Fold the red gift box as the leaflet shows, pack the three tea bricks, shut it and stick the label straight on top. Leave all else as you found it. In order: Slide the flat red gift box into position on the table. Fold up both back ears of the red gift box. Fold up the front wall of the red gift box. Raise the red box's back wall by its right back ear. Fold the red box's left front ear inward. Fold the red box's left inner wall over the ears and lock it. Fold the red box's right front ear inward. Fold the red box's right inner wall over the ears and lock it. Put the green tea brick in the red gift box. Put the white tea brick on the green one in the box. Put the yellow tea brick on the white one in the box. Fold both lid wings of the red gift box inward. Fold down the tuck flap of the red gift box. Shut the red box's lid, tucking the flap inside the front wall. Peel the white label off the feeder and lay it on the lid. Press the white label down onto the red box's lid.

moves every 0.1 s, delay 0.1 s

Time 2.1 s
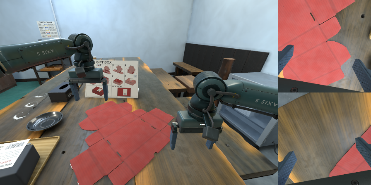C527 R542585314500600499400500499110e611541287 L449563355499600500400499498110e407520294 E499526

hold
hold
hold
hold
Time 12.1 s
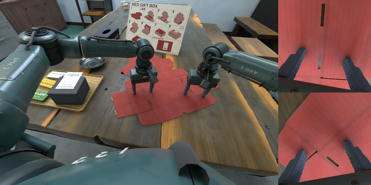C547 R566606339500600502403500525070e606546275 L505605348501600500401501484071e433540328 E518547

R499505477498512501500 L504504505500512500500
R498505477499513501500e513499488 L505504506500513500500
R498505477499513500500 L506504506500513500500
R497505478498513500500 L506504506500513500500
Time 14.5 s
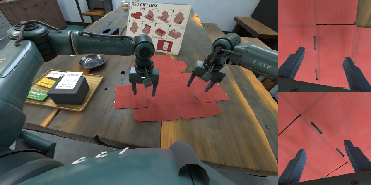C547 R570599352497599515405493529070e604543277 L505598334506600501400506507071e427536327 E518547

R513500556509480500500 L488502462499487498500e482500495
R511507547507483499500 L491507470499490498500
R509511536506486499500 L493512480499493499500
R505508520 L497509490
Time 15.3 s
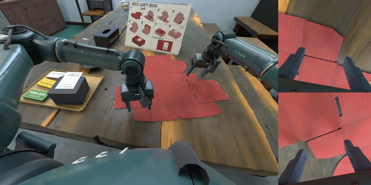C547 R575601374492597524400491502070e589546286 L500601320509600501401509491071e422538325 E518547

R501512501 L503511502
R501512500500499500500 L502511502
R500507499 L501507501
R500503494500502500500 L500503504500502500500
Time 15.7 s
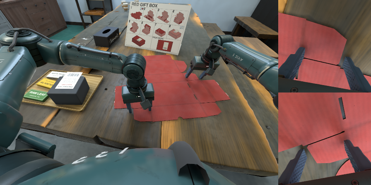C547 R575605374492597524400491501070e588548286 L501605321508600501401509491072e423540325 E518547

R501501488500504500500 L500502507500504499500
R503501484500505500500 L498502509500506499500
R504501482500505500500 L496502509500508499500
R505501481499506500500 L495502509501509499500
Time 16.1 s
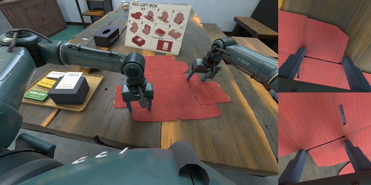C547 R577605368494597525401492508071e597548281 L500605323508600500400508499071e421540325 E518547

R504501480499507501500 L494502510501510499500
R504501479499507501500 L494502510501511499500
R503501478499507501500 L495502511501511499500
R502501478499508501500 L495502511501511499500
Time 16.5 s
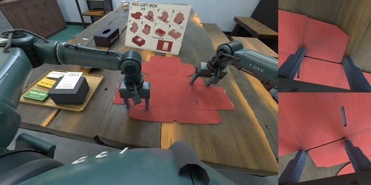C547 R580605359497597526402492518071e606547275 L498605326508600499401508513072e419540324 E518547

R502501479500508501500 L496502511501511499500
R501501480500507501500 L497502510501510499500
R500501482499506502500 L498502509501509498497
R499501484499505502500 L499502508501508498500
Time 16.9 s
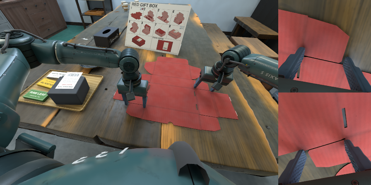C547 R581605351500596526404492528071e613547268 L495605329507600498404508525071e418540324 E518547

R498501487499504501500 L500502508501507498500
R497501493
hold
hold
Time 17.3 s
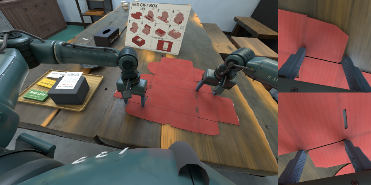C547 R582605347501597526405492531071e615547266 L495605330507600498405508530070e417540324 E518547

hold
hold
R499500501 L499493501500501499500
R501499502500500501500 L497485503500500500500e495490498
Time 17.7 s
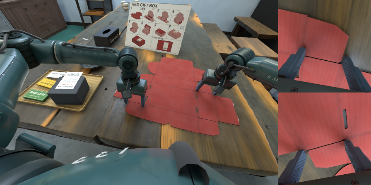C547 R582605347501597526405492531071e615547266 L495604330507600498405507530069e417540323 E518547

R503496502499500500500 L503483520e503489501
R504493503498500500500e498494504 L512487542501500500500e515493507
R504494505494499501500 L517492556e528497510
R504496505492499502500 L519495560
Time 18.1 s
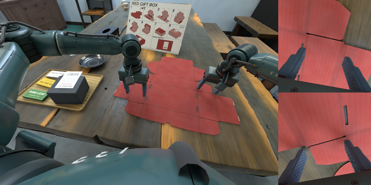C547 R583603348500598522405493531070e613545268 L498598345507600498405507530069e423536325 E518547

R503499505490498503500 L519498561
R503498506490498503500 L519498560501499500500
R503498505490498503500 L516506552
R502498504491499502500 L513513541
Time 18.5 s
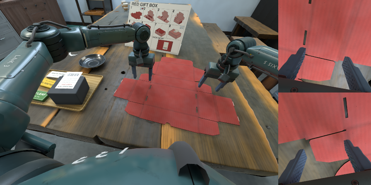C547 R585602350495600507405493529070e607544274 L506598370506600498405507529069e440538329 E518547

R501499503494499501500 L507512523
L503505509
hold
hold
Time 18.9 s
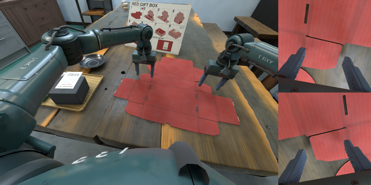C547 R585602351494600502404494529070e604544277 L507601376506600499405506529069e446540329 E518547

R499506500 L500505500e501497501
R498510500 L500509500e502502500
R497513501 L500511501e503505501
R497511501 L500512500
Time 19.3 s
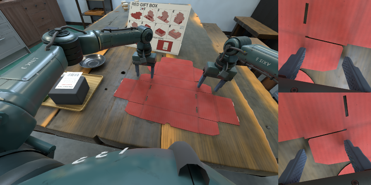C547 R584605351494600502404494529070e603546277 L507604376506600499405506529069e446541329 E518547

R498507501 L500507500
hold
hold
R494503502 L505502498
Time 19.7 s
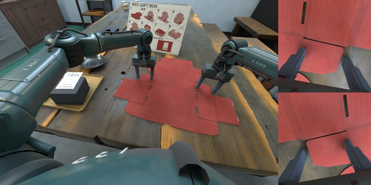C547 R584606352495600502404495529070e603546278 L507605376506600500405506529069e446542330 E518547

R490501503 L509501497
R490498503 L509498497
R495494501 L505494498
R495489501 L505489498
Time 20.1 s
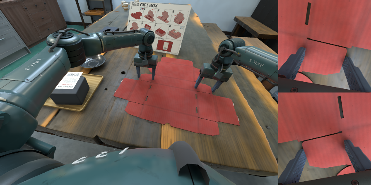C547 R582606352496600501404495529071e602546278 L509605375505600499404505529070e448541329 E518547

R494486502 L506486498
R492484503 L508484497
R490482503 L511482496
R487482504 L513482495
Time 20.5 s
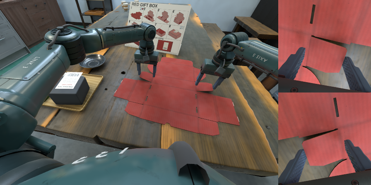C547 R581599352496600501404495529072e601543279 L510598375505600499404505529071e449539329 E518547

R485483504 L515483495
R483486505 L517487494
R481489506501500503489 L519489493499501497491
R474492508503500510500 L526492491497501491500e505499499
